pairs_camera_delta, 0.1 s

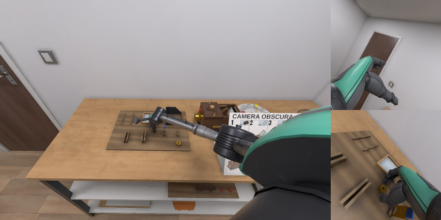R -70 109 836, 1 76 65, -25 -63 74, 35, tips 15 22 124, 24 72 125, 6 72 125, -10 40 66, -22 39 60. L -587 -22 2, 27 -52 81, 84 53 6, 96, tips 15 12 123, 21 -106 124, 4 -106 125, -13 -107 122, -28 -104 102. Base. Head -30 41. Camera 668, 0 -75 -66

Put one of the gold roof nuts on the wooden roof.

R: position x=+0 y=+5 z=+5 rotation rx=+0.1 ry=+0.0 rz=+0.0 grip=+1 thumb thumb_x=+0 thumb_y=-1 thumb_z=+0 index index_x=+0 index_y=+0 index_z=+0 middle middle_x=+0 middle_y=-1 middle_z=+0 ring ring_x=+0 ring_y=+0 ring_z=+0 little little_x=+0 little_y=+0 little_z=+0 | L: position x=+0 y=+0 z=+0 | head pan=+0.1 tilt=-0.1
